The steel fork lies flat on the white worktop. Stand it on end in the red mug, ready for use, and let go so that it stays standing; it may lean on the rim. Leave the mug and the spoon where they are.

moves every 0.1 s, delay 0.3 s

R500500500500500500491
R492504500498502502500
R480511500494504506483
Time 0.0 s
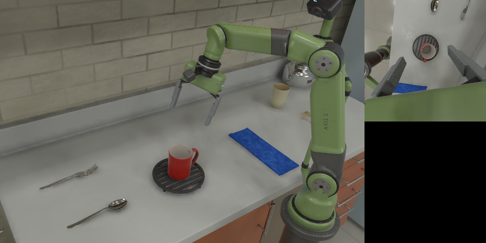C533 R518640474477597491411482542104

R468518499491507509500
R460522499488508511484
R456524499487509513500
R454525500487510513490
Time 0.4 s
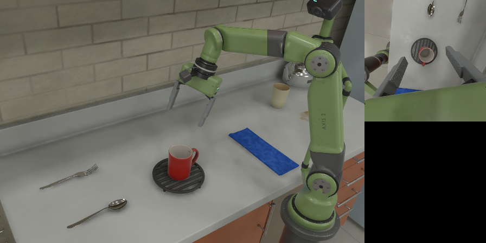C533 R511644474469594486415479548087

R453525500487511513500
R451526500487511512490
R449528501487512511500
R448530501488512510490
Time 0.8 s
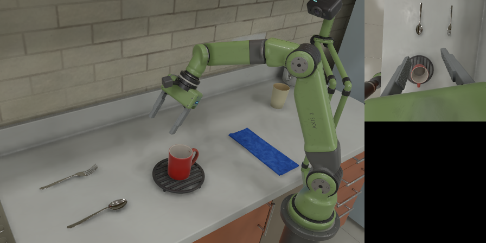C533 R493654474451584475426475563070

R448532501489513508500
R449532501490513506490
R449534501490513505500
R451535502491513504490
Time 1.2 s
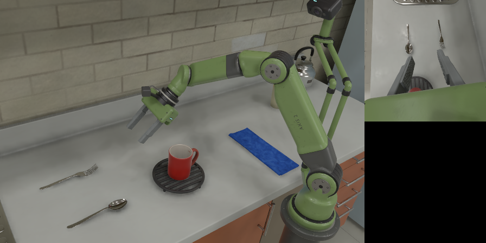C533 R472666475436572472441478578053

R452537501492513503500
R453536501493513502500
R453538500493514501500
R453538500493514501500
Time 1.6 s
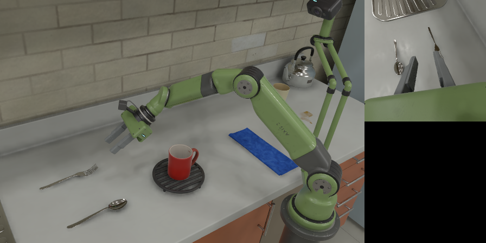C533 R453681476428565475457487589036

R457536500493514502500
R463532500494512502500
R472525500495509502500
R481516499497506502500
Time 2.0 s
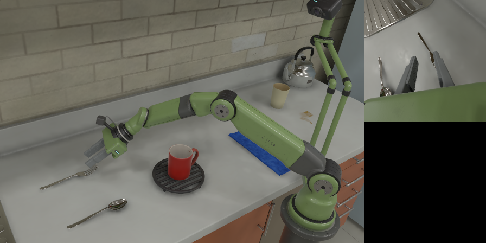C533 R434696477423562483475495597036

R488510500499504502500
R493505499500502501500
hold
hold
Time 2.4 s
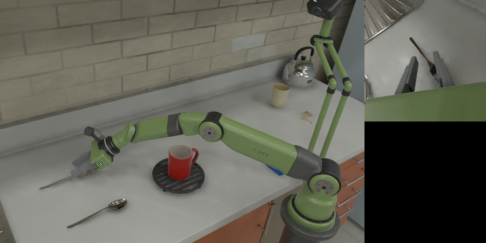C533 R426704477420559488485500599036

hold
R496506500499500500500
R492513500499500500495
R492516499
R493512498500500500490
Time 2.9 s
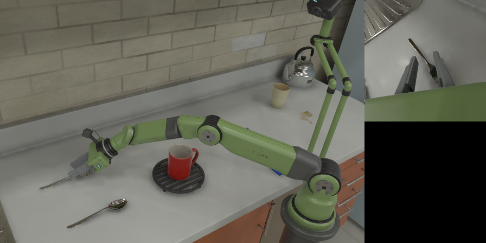C533 R425705477420559489486500599036

R495508499
R497505500
hold
hold
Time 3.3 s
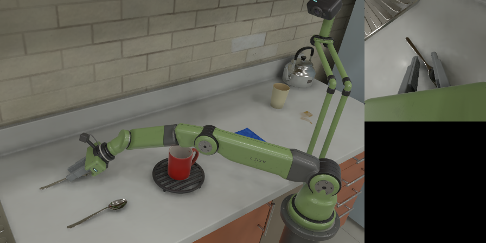C533 R422710477420559488486500599026

hold
R500501500500500500475
hold
hold
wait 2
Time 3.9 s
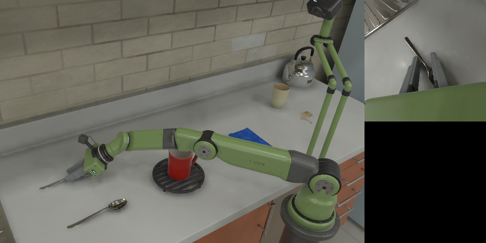C533 R421711477420559488486500599025

hold
hold
hold
hold
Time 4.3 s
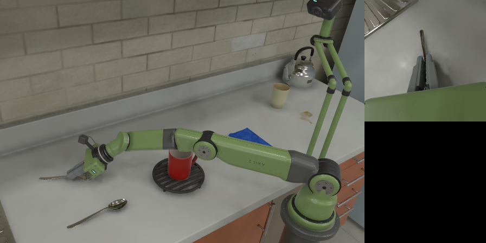C533 R421711477420559488486500599006

hold
R504493501500497500500
R508486502500493500500
R516481505500488501500
R525482506500485500500
R534484510500483500500
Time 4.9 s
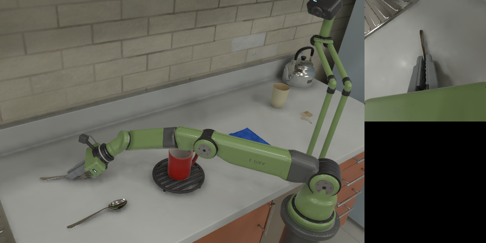C533 R423708477421559485482500598006

R542487512500481500500
R547491515500481500500
R551494518500481500500
R552497518500481499500
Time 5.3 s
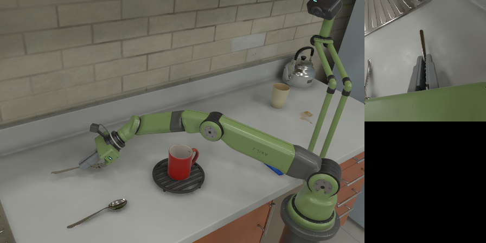C533 R436702480426558467460500592006

R553500518500481499500
R553503518500482499500
R553506519500482500500
R550508517500481500500
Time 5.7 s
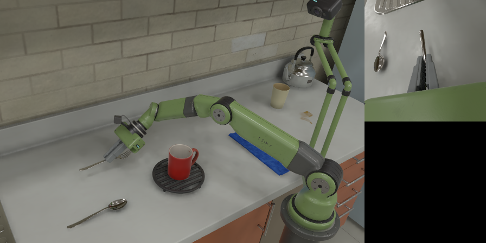C533 R456700487436559450438500578006

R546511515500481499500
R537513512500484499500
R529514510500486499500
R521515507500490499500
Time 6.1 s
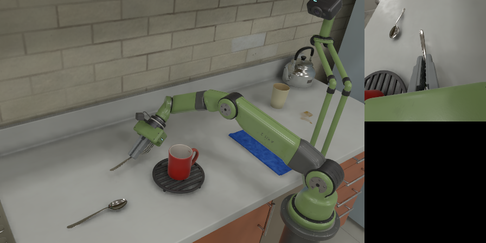C533 R477703494451558435420500560006

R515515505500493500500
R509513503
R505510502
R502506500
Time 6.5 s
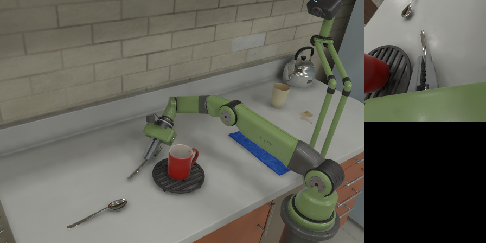C533 R486708497461558429412500548000

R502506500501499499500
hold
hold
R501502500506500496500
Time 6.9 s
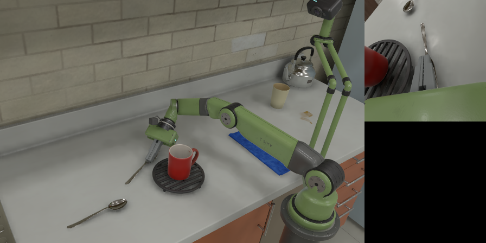C533 R487710497462558428412499547000

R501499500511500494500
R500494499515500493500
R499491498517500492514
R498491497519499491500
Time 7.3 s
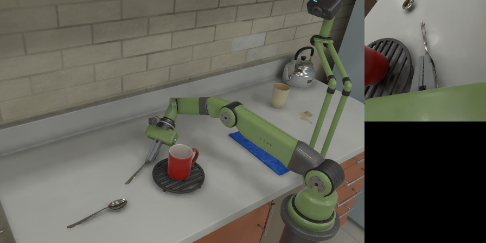C533 R488710497465565432411500546000

R497493497519499491518
R497494496519499492500
R497495495519500492509
R496496495519500491500
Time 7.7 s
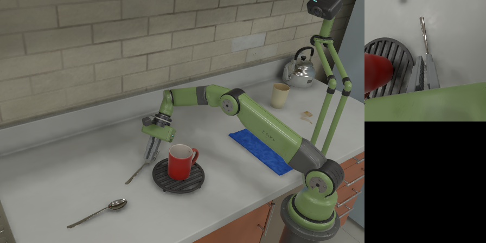C533 R487706497474583451411499545018

R496497495518500491511
R496499494518499491500
R496499493519499492500
R495500493519499492500
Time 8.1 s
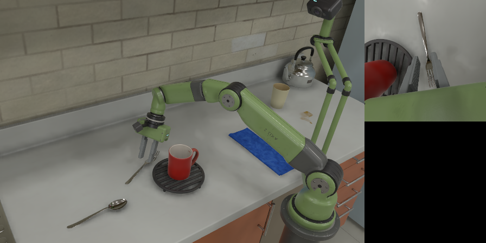C533 R485705495486595474411499545034

R495500494518499492500
R495502494518500491500
R496502494518500491500
R496502494519499491500
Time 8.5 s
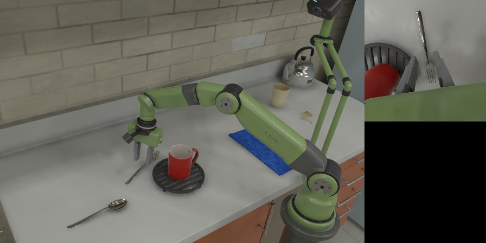C533 R483705492498600500410498543036

R497502495519499491500
R497502495519499492500
R497502496518499492500
R498502497518499492500
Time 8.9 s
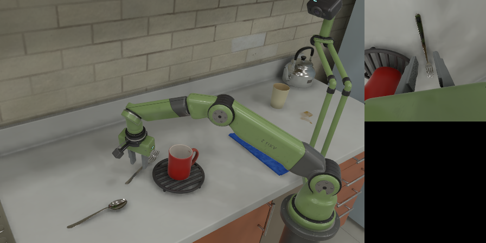C533 R482705490511596526409499542036

R499502498518500491500
R499502499517500492500
R499502500515500493500
R500501501511499495500
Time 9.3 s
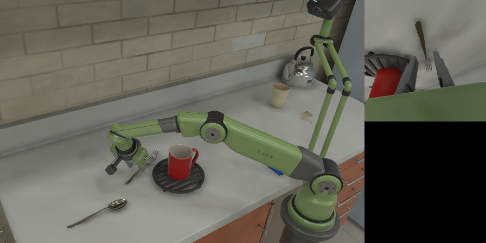C533 R481706488521585549409499541036

R500500500507499497500
R500499501504500498500
R500500500502500499500
hold
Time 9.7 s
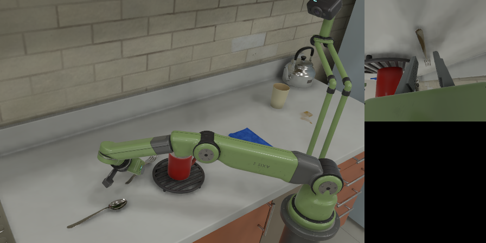C533 R480706488527574562408500540036

R500500500
hold
hold
R500507502501500499494
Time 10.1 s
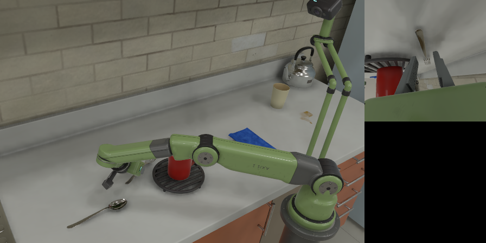C533 R480706488528572563408500540036

R501513504501500499488
R501515505
R501511504500500500494
R501508503
R500504502
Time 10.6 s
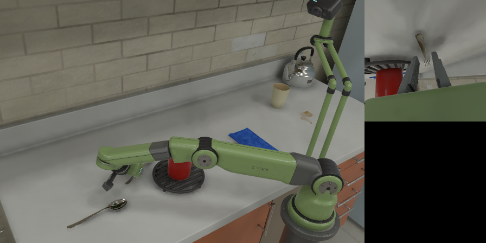C533 R481709489528572564408500540024

hold
hold
R501503501500500500482
hold
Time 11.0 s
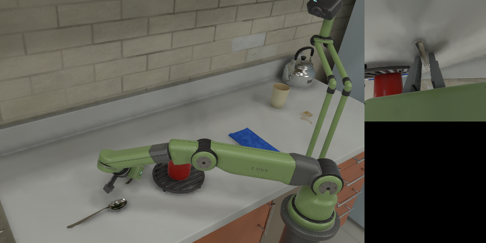C533 R481712490528572564409500540018

hold
hold
hold
hold
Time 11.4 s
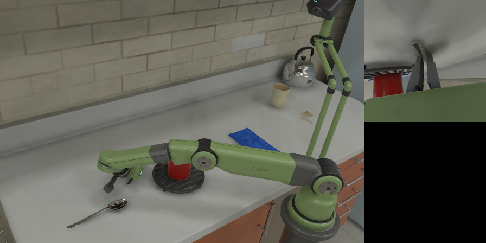C533 R481712490528571564408500540009

R497490505499499503500
R493476509498498506500
R489463514496497511500
R488460516495497515500
R491461515494498518500
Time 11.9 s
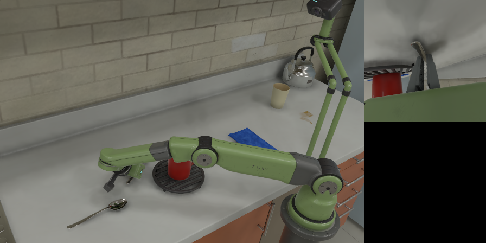C533 R480708492524573564408497539009

R495464512492499518500
R499467507491500518500
R502468504491501518500
R505470501490502517500
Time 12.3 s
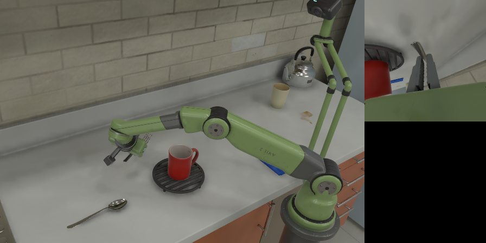C533 R476692498505582558410479537009

R508471500490503516500
R510472499489504515500
R513472498488505515500
R514472497488506515500
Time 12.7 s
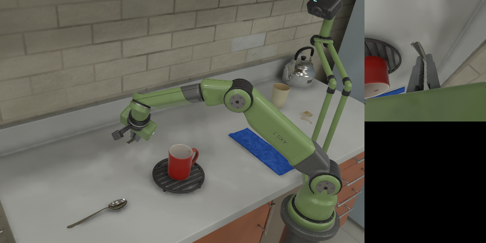C533 R478680499485587546418463543009

R515472496488506514500
R515473496487506513500
R515473495487506513500
R515474494487507513500
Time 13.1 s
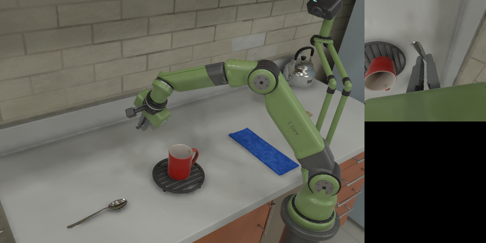C533 R484668498468589533431454556009

R515474494487507513500
R515475495487506512500
R515476495487506513500
R516477494486507513500
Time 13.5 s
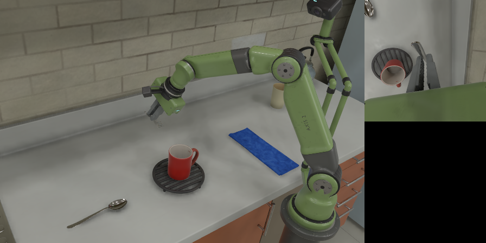C533 R490658495454586521446454571009

R515479495486507513500
R516481495487507513500
R517483495487507513500
R518486495486507513500
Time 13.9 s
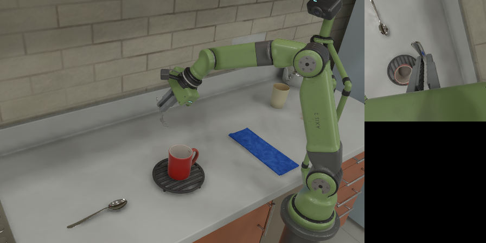C533 R496648493440579510461460583009

R518489495486507512500
R519493495486507512500
R519497494485507512500
R519503494485507512500
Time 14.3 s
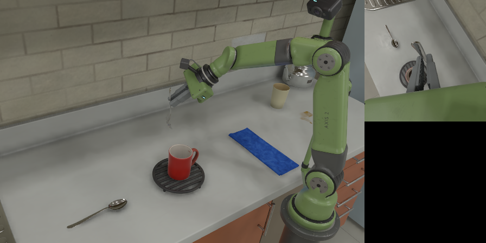C533 R503642491427568503477470593009

R518507494486506511500
R517510495487506509500
R514511497489505508500
R511511498491504506500
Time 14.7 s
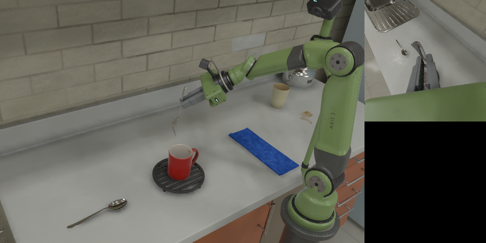C533 R511643488416555498490487599009

R508508499494503503500
R505505499
R502503499499501500500
hold
